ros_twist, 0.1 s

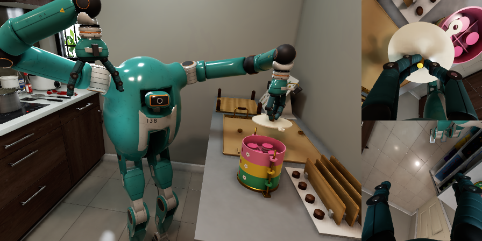R 288 -301 357, 0 0 -100, 0 100 0, 126, tips 0 -75 146, 12 74 147, -12 74 147. L 508 310 229, 0 -1 -100, 11 -99 1, 5, tips 0 12 145, 12 -8 146, -12 -13 147. Base. Camera 989 -461 519, -77 53 -36, 56 83 3

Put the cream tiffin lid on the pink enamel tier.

right_twist: {linear: {x: 0.000, y: 0.000, z: 0.000}, angular: {x: 0.00, y: 0.00, z: 0.00}}
right_gripper: {position: 0.126}
right_thumb: {thumb_x: 0.000, thumb_y: 0.000, thumb_z: 0.000}
right_index: {index_x: 0.000, index_y: 0.000, index_z: 0.000}
right_middle: {middle_x: 0.000, middle_y: 0.000, middle_z: 0.000}
left_twist: {linear: {x: 0.067, y: -0.220, z: 0.008}, angular: {x: -0.03, y: 0.02, z: 0.13}}
left_gripper: {position: 0.000}
left_thumb: {thumb_x: 0.000, thumb_y: 0.000, thumb_z: 0.000}
left_index: {index_x: 0.000, index_y: 0.000, index_z: 0.000}
left_middle: {middle_x: 0.000, middle_y: 0.000, middle_z: 0.000}
cmd_vel: {linear: {x: 0.000, y: 0.000}, angular: {z: 0.00}}
